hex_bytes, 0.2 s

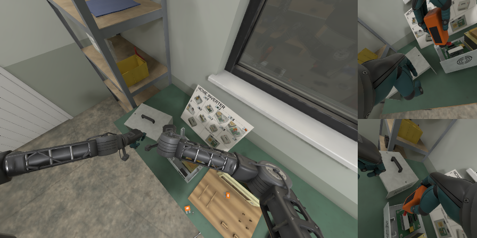R -56 607 246, 0 100 0, -4 0 100, 36, tips 14 20 124, 21 70 125, 4 71 126, -13 67 122. L -220 655 238, -1 100 0, -52 0 -85, 6, tips 18 -32 106, 18 -62 108, 7 -43 74, -10 -40 66. Base. Head 11 59. Camera 828, 0 86 52, 100 0 0

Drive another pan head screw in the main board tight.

7E57FC6E6800800800C9F800800800800800800800800800800800800800800800800800800F00800800800800800800800800800800800800800800800800800
